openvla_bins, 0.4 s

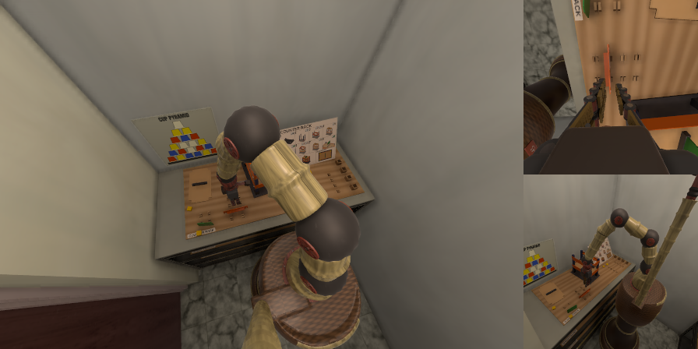R -146 143 967, 1 53 85, -27 -82 51, 20. Base. Camera 1053, 0 -53 -85

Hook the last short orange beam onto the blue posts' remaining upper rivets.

120 158 165 127 129 128 39 128 128 128
